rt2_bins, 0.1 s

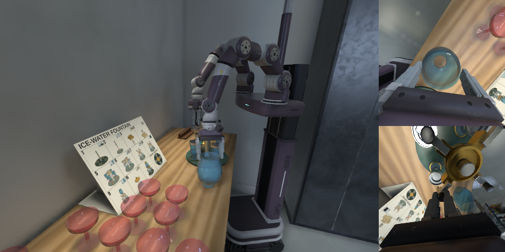R 463 126 237, 5 29 -96, -92 39 7, 15. L 440 362 149, 0 24 -97, 100 2 0, 94. Base. Camera 622 1030 507, -12 -95 -30, -99 12 1

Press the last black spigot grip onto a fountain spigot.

0 127 128 126 128 128 128 255 128 128 128 128 128 128 0 128 128 128
